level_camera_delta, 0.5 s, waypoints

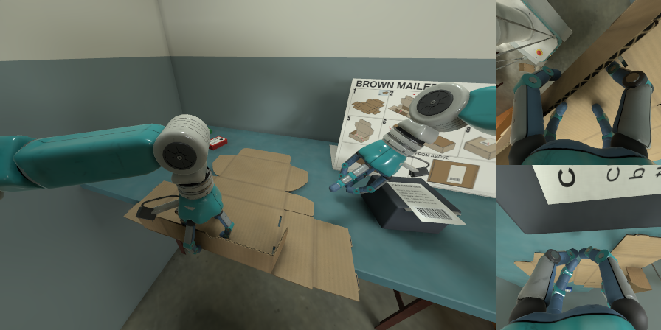R 249 276 313, -40 91 11, -78 -27 -56, 97, tips 0 -10 123, 10 0 123, 0 101 104, -10 0 123. L -88 324 219, 1 100 2, -95 1 32, 78, tips 0 57 123, 41 0 123, 0 -35 122, -41 0 121. Base. Head 21 35. Camera 1117, 0 57 82, 100 0 0

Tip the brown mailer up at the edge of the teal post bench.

R500501501500500500501i501500500m500500500r500500500 L501510504498500500474t500490501i489500499m500505500r505500501 B500500500 E500500
